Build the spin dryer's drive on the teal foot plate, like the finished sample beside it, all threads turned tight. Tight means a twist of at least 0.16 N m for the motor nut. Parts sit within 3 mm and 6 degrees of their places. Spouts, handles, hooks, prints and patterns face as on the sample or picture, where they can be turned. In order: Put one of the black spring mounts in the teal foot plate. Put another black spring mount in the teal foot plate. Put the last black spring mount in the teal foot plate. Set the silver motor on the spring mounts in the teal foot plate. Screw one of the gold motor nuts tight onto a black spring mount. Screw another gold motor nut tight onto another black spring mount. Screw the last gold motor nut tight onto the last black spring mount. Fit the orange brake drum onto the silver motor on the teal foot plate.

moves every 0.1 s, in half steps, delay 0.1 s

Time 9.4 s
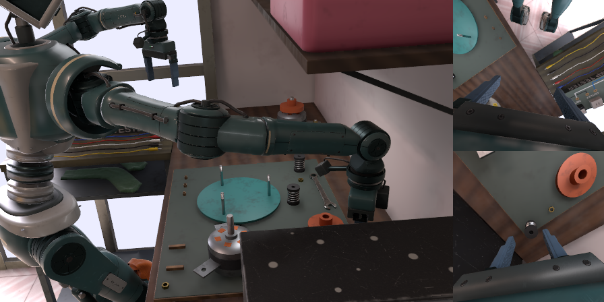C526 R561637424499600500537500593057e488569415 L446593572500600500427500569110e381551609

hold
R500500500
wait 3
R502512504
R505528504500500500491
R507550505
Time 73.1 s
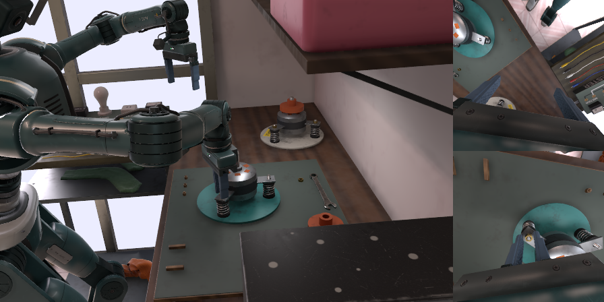C526 R490640479500600500457500591022e468569409 L463593562501600500431501573110e401555602

R500500500500546500500
R501500497500574500500
R501500497500592500500
R501500497500600500500e501494502
R501500497500602500500
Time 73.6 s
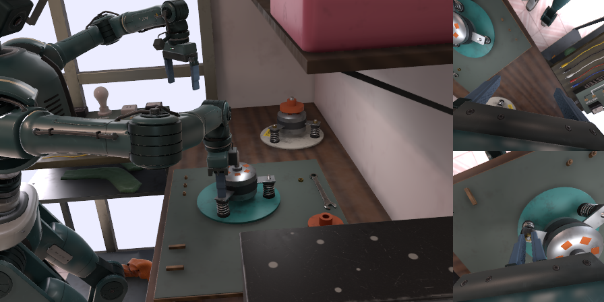C526 R490640479500600500515500599013e468570409 L463593562501600500431501573110e401555602

R501500497500602500500
R501500497502602499500
R501500497501602497500
R501500497499602498500
R501500497500600500500e501496502
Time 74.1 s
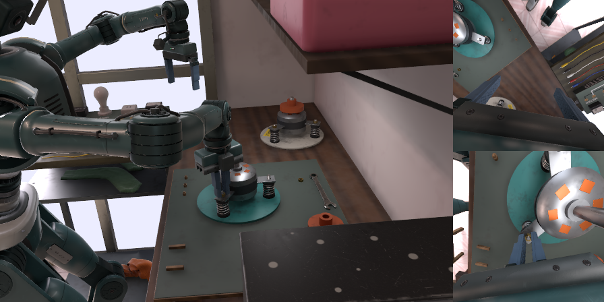C526 R490640479500600500590500544013e468570409 L463593562500600500431501573110e401555602

R501500497502600499500
R501500497499602498500
R501500497499602498500
R501500497500602500500
R499500498500602500500e501494502
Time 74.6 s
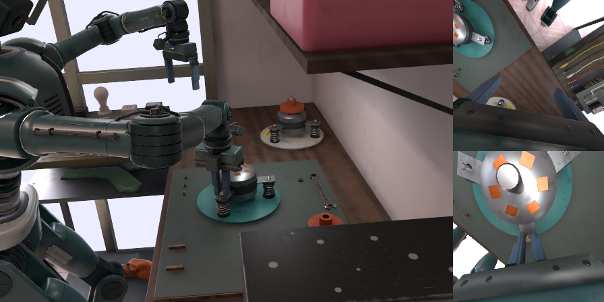C526 R490640479500600500587500451013e468570409 L463593562501600500431501573110e401555602

R499500498499600498500
R499500498500600500500
R499500498502600499500
R499500498502600499500
R499500498502602499500
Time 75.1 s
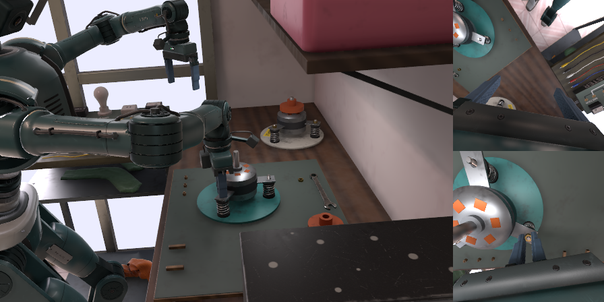C526 R490640479500600500510500400013e468570409 L463593562501600500431501573110e401555602

R499500498502602499500e501494497
R499500498502600499500
R499500498502600499500
R499500498502600499500
R499500498502600499500
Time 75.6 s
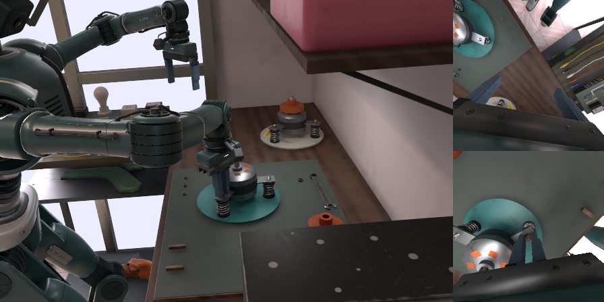C526 R490640479500600500424500435013e468570409 L463593562501600500431501573110e401555602

R499500498502602499500
R499500498502594499500
R499500498500558500500e500494500
hold
hold
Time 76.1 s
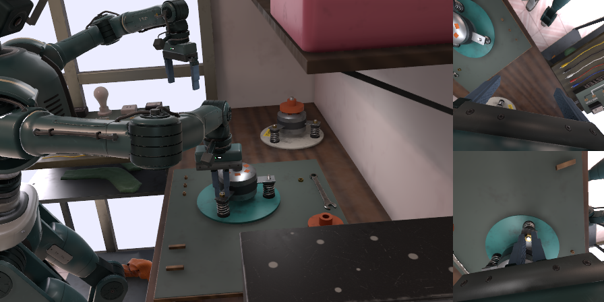C526 R490640479500600500400500504013e468570409 L463593562501600500431501573110e401555602

hold
R500500500500486500510
R500500500500468500509
R500500500500436500500
R500500500498406501500
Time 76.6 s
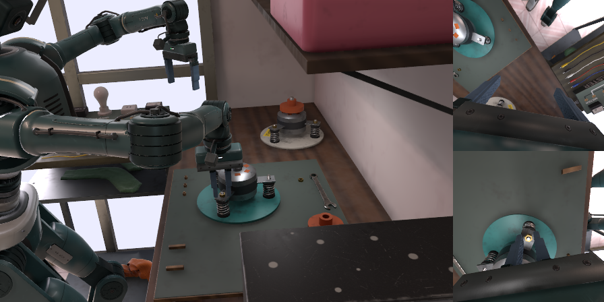C526 R490640479500600500401500486022e468570409 L463593562500600500431501573110e401555602

R500500500497392499500
R500500500500390500500
R500500500500392500500
R500500500500392500500
R501500502498390501500e500496500
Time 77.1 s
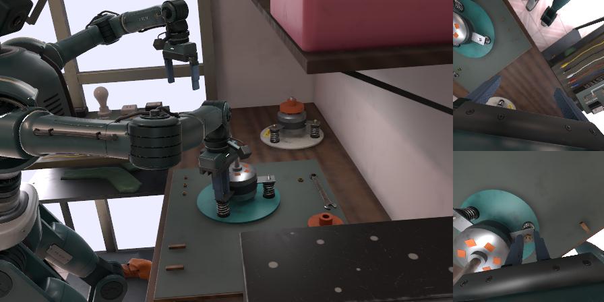C526 R490640479500600500460500409022e468570409 L463593562501600500431501573110e401555602

R500500500497390499500
R500500500500392500500
R500500500500392500500
R500500500500392500500
R500500500498390501500e501492502
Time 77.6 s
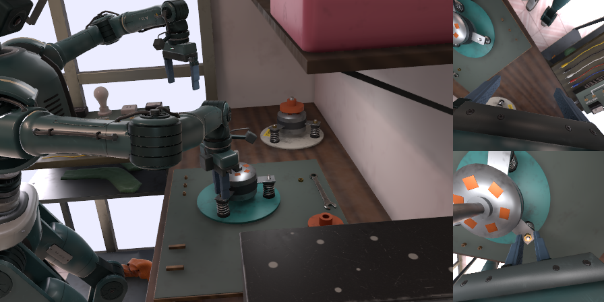C526 R490640479500600500559500419022e468570409 L463593562501600500431501573110e401555602

R500500500498390501500
R500500500500392500500
R500500500500392500500
R500500500498390501500
R500500500498390501500
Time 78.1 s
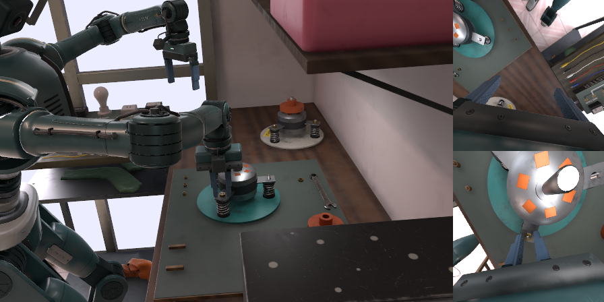C526 R490640479500600500599500510022e468569409 L463593562501600500431501573110e401555602

R500500500500392500500
R500500500500392500500
R500500500500392500500e501494502
R500500500497390499500
R500500500497390499500
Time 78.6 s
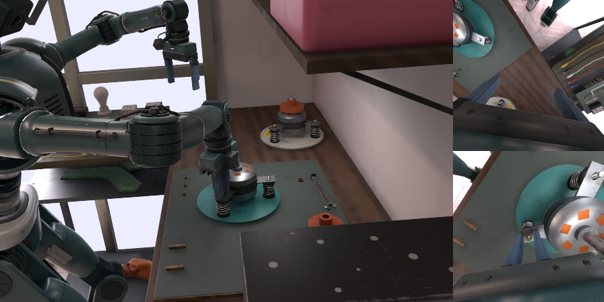C526 R490640479500600500541500591022e468569409 L463593562501600500431501573110e401555602

R500500500498392501500
R500500500500398500500
R500500500500426500500
R500500500498462501486
R500500500500506500500
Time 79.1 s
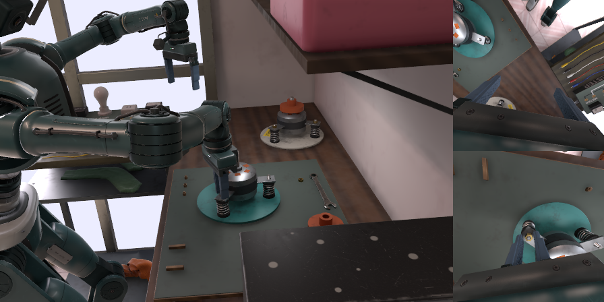C526 R490640479500600500458500591022e468569409 L463593562501600500431501573110e401555602

R500500500500544500500
R499500498500578500500e501494502
R500500500502600499500
R500500500502608499500
R500500500502610499500
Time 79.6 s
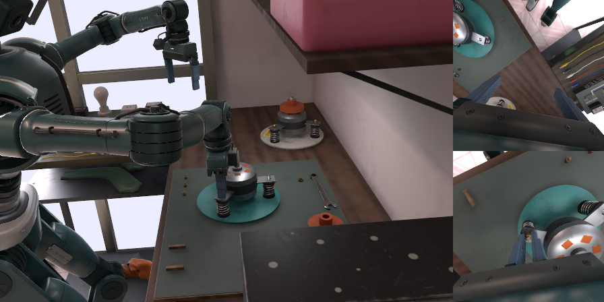C526 R490640479500600500519500598013e469569409 L463593562501600500431501573110e401555602

R500500500502608499500
R500500500502608499500e501494497
R500500500504610498500
R500500500502610499500
R500500500501608497500
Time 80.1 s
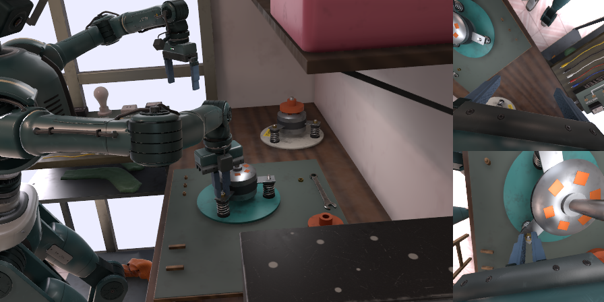C526 R490640479499600500594501533013e469569409 L463593562500600500431501573110e401555602

R500500500501608497500
R500500500501610497500
R500500500500610500500e500496500
R500500500500608500500
R500500500502608499500
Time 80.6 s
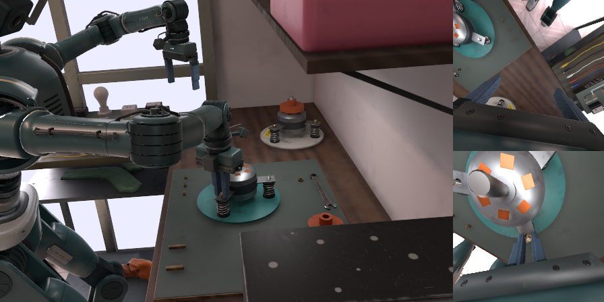C526 R490641479500600500576500435013e468570409 L463593562501600500431501573110e401555602

R500500500502610499500
R500500500500610500500
R500500500502610499500e501496502
R500500500502610499500
R500500500502608499500
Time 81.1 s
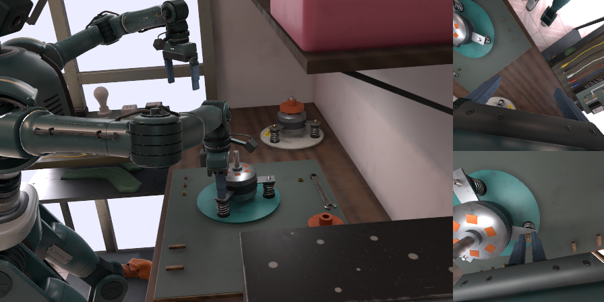C526 R490641479500600500482500402013e469570409 L463593562500600500431501573110e401555602

R500500500502608499500
R500500500502610499500
R500500500502610499500e500498500
R500500500502608499500
R499500498502600499500
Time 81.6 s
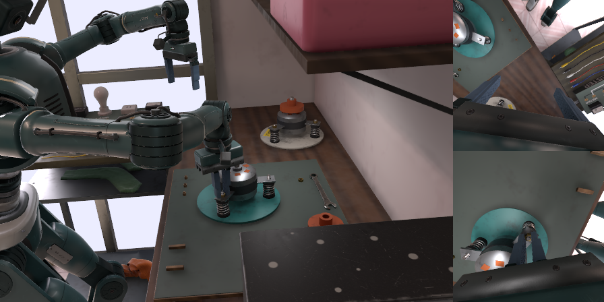C526 R490641479499600500406499466013e468570409 L463593562501600500431501573110e401555602

R499500498502562499500
R499500498499522498500
hold
hold
R500502500499486498510
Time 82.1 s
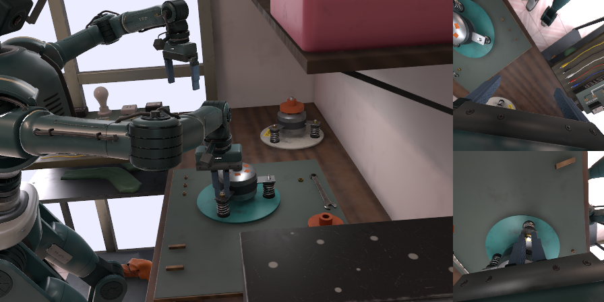C526 R490641479500600500400500504013e468571409 L463593562500600500431501573110e401555602

R500502500497466499509
R500500500497434499500
R502500499500406500500e501494502
R502500499500394500500
R500498500498392501500
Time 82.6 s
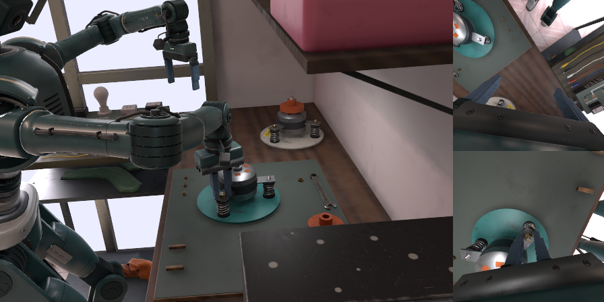C526 R490641479500600500414500449022e468570409 L463593562501600500431501573110e401555602

R500498500498392501500
R500500500500392500500
R500500500500390500500
R500500500500390500500
R500500500499392498500e501494502
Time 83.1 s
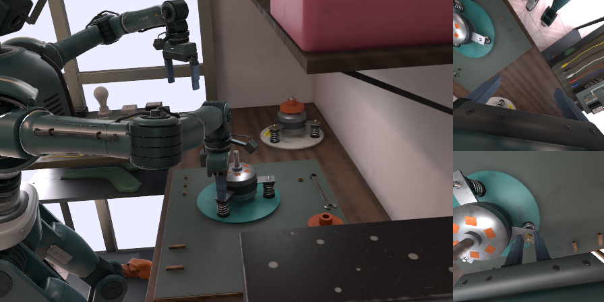C526 R490641479500600500501500400022e468570409 L463593562501600500431501573110e401555602

R500500500499392498500
R500500500498390501500
R500500500498390501500
R500500500498392501500
R500500500498392501500
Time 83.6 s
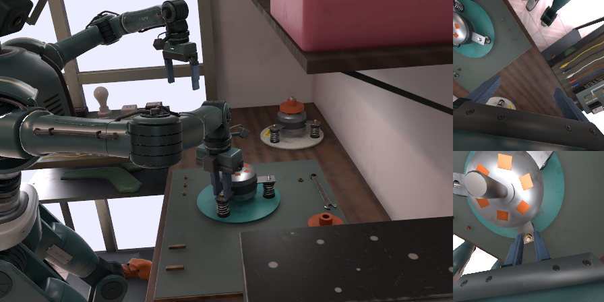C526 R490641479500600500587500450022e468570409 L463593562501600500431501573110e401555602

R500500500500390500500
R500500500500390500500e501494502
R500500500498392501500
R500500500498392501500
R500500500500390500500
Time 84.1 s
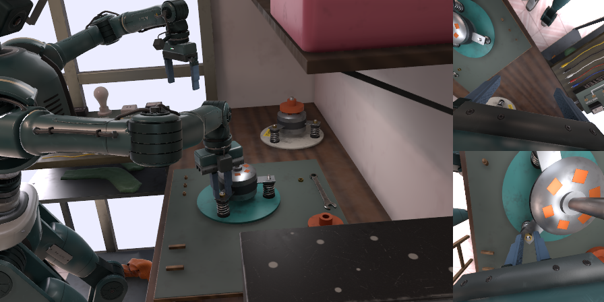C526 R490641479500600500587500550022e469569409 L463593562501600500431501573110e401555602

R500500500500390500500
R500500500498392501500
R500502500498392501500
R500502500500392500500
R500500500500396500500e501492502
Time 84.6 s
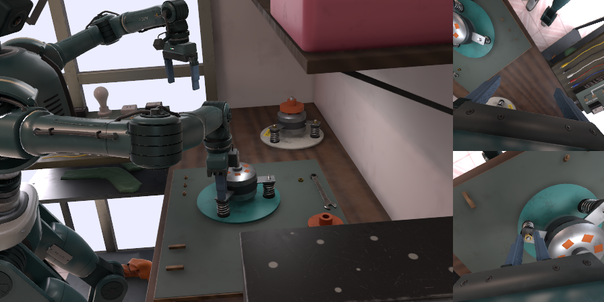C526 R490641479500600500501500600022e468570409 L463593562501600500431501573110e401555602

R500498500498426501500
R500498500500462500486
R500500500500506500500
R500500500500546500500
R502500499500578500500
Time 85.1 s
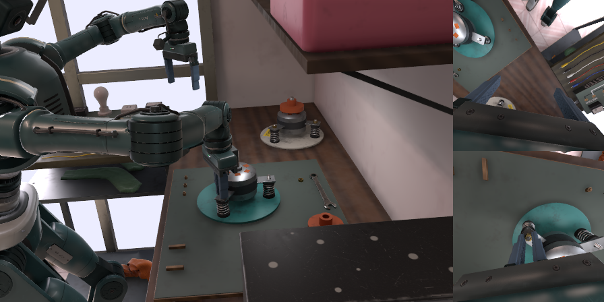C526 R490641479499600500466500594014e469569409 L463593562501600500431501573110e401555602

R502500499500600500500
R502500499501608497500
R502500499501608497500
R502500499502608499500e501496502
R502500499502610499500
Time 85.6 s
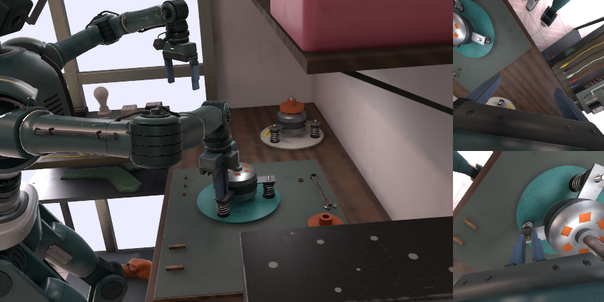C526 R490641479500600500557500582013e469570409 L463593562501600500431501573110e401555602

R502500499502610499500
R502500499502608499500
R502500499501608497500
R502500499501610497500e501494502
R502500499501610497500
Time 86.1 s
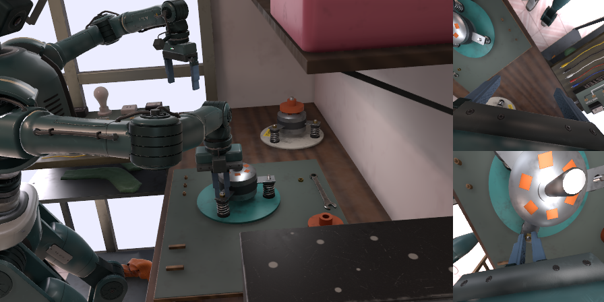C526 R490641479499600500600501492013e468570409 L463593562501600500431501573110e401555602

R500500500499608498500
R500500500500608500500
R500500500502610499500
R500500500502610499500e501494502
R500500500502610499500
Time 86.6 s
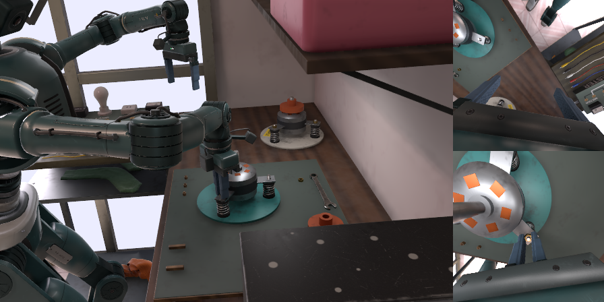C526 R490641479500600500543500410013e468570409 L463593562501600500431501573110e401555602

R500500500502608499500
R500500500502608499500
R500500500502610499500
R500500500502610499500
R500500500502608499500e500500500
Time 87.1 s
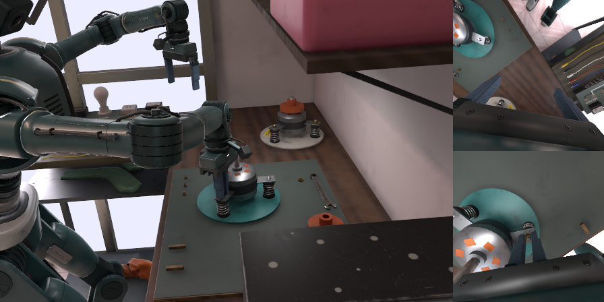C526 R490641479500600499443499418013e469570409 L463593562501600500431501573110e401555602

R500500500502608499500
R500500500502610499500
R500500500501602497500e499498498 Le500502500
R500500500501562497500
R500500500501522497500
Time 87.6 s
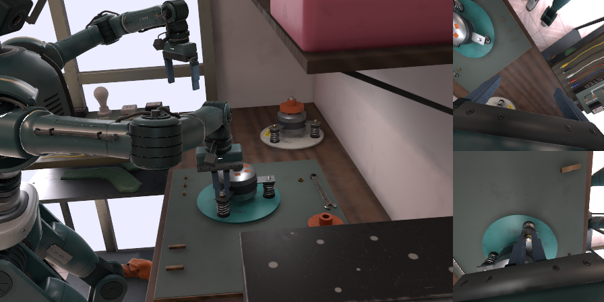C526 R490641479499600500400499500013e468570409 L463593562500600500431501573110e401555602

hold
hold
R500500500500486500510
R502500499500466500509
R502500499497434499500
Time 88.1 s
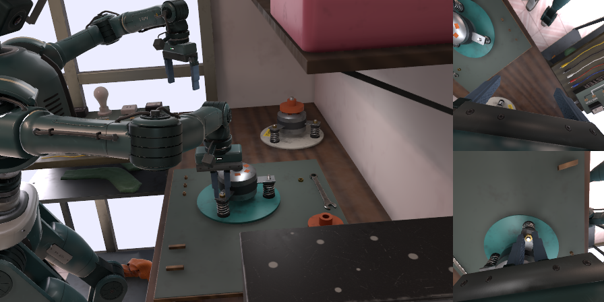C526 R490641479499600501400499497021e468570409 L463593562501600500431501573110e401555602

R500500500497406499500
R500500500500394500500
R500500500500392500500
R500500500500392500500
R500500500498390501500e501492502
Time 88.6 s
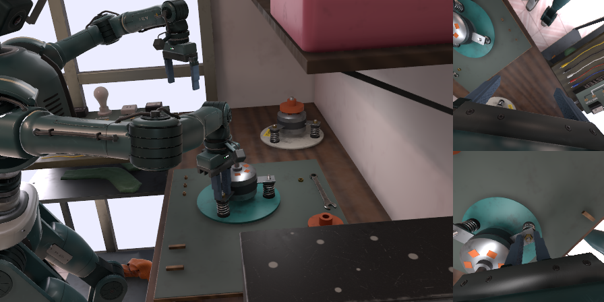C526 R490641479500600500442500419022e468571409 L463593562501600500431501573110e401555602

R500500500497390499500
R500498500499392498500
R500500500500392500500
R500502500498392501500
R500500500498392501500
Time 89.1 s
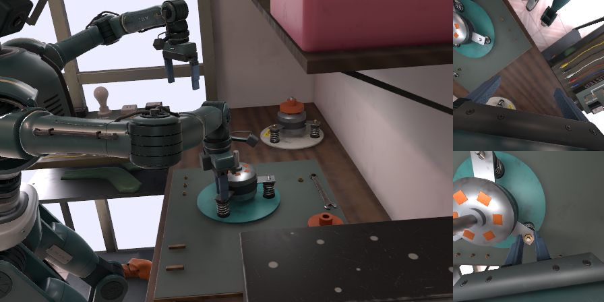C526 R490641479500600500541500409022e468570409 L463593562501600500431501573110e401555602

R500500500498390501500
R500500500500390500500e501492502
R500500500500392500500
R500500500498392501500
R500500500498390501500
